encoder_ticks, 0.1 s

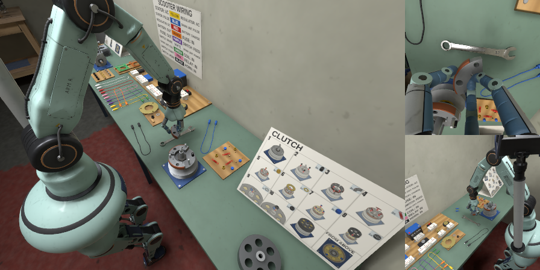R joints -7 24 121 -2 27 30, 397 48 97, 0 0 -100, 92 -38 0, 18, tips 0 -40 146, 5 0 148, -5 0 148. Torso joints 289. Base. Camera 109 -535 736, 41 55 -73, 79 -61 -2
1973,2324,3427,2031,2361,2392,18,0,-40,146,5,0,148,-5,0,148,289,0,0,2048

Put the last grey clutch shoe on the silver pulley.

1991,2305,3437,2036,2370,2268,22,0,-30,144,-11,-6,137,13,-7,137,289,0,0,2048
